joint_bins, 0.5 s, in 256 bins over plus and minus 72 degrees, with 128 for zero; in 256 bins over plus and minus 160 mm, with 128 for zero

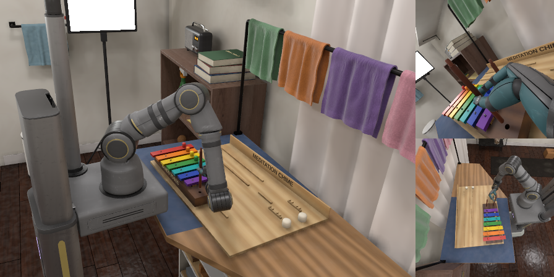R joints 28 48 -20 119 73 102 -86, 331 -32 153, -26 96 -15, 97 26 0, 0, tips 13 29 105, 13 47 106, 4 34 57. Torso joints 580. Base. Camera -250 -1035 838, 46 77 -44, 87 -49 4

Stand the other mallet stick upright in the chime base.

128 131 128 127 129 126 128 0 128 128 128 128 128 128 128 128 128 128 128 128 128
